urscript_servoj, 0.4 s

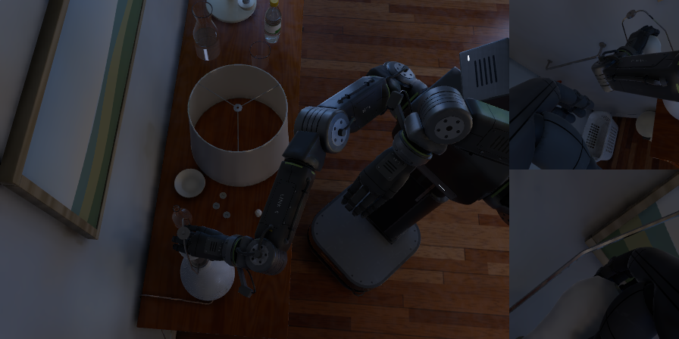R joints 119 2 -141 50 79 -81 87, 712 -217 527, 15 -46 -87, 61 -66 45, 62, tips 12 4 104, 18 78 105, 3 78 105, -11 73 103, -23 73 91. L joints 169 1 -123 72 -39 81 -127, 409 -45 761, 0 0 -100, -100 0 0, 81, tips 13 10 103, 18 -89 104, 3 -89 105, -11 -90 102, -24 -88 86. Torso joints 945. Camera 743 23 1554, -24 -27 -93, -76 65 1
servoj([2.0834, 0.0320, -2.4576, 0.8760, 1.3785, -1.4181, 1.5252]) # right
rq_move(60) # right
set_thumb([0.012, 0.004, 0.104]) # right
set_index([0.018, 0.078, 0.105]) # right
set_middle([0.003, 0.078, 0.105]) # right
set_ring([-0.011, 0.073, 0.103]) # right
set_little([-0.023, 0.073, 0.091]) # right
servoj([2.9575, 0.0172, -2.1445, 1.2497, -0.6884, 1.4120, -2.2125]) # left
rq_move(0) # left
set_thumb([0.013, 0.010, 0.103]) # left
set_index([0.018, -0.089, 0.104]) # left
set_middle([0.003, -0.089, 0.105]) # left
set_ring([-0.011, -0.090, 0.102]) # left
set_little([-0.024, -0.088, 0.086]) # left
set_torso([0.945])

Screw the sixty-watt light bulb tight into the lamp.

servoj([2.0792, 0.0297, -2.4572, 0.8688, 1.3791, -1.4174, 1.5217]) # right
rq_move(38) # right
set_thumb([0.012, -0.001, 0.104]) # right
set_index([0.018, 0.080, 0.105]) # right
set_middle([0.004, 0.080, 0.105]) # right
set_ring([-0.011, 0.080, 0.103]) # right
set_little([-0.023, 0.080, 0.090]) # right
servoj([2.9559, 0.0163, -2.1446, 1.2479, -0.6886, 1.4118, -2.2131]) # left
